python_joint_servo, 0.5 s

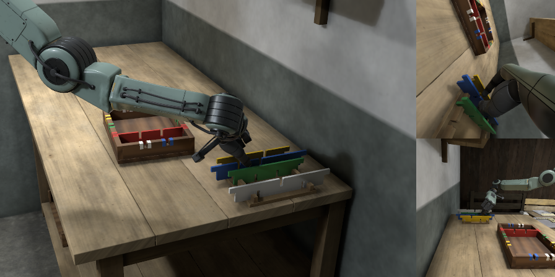R joints 29 42 42 53 -85 -139, 741 -161 60, 56 11 -82, -8 99 8, 3, tips 19 40 148, 21 73 150, 8 52 89, -14 48 80. Torso joints 681. Base. Camera 329 -1229 662, 26 86 -44, 96 -27 3
arm.servo_j([0.507, 0.736, 0.735, 0.929, -1.491, -2.429])
arm.gripper.move(0.003)
arm.move_thumb(0.019, 0.040, 0.148)
arm.move_index(0.021, 0.073, 0.150)
arm.move_middle(0.008, 0.052, 0.089)
arm.move_ring(-0.014, 0.048, 0.080)
torso.move(0.681)
base.move(0.000, 0.000, 0.000)

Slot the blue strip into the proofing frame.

arm.servo_j([0.506, 0.745, 0.685, 0.930, -1.465, -2.461])
arm.move_ring(-0.014, 0.049, 0.079)
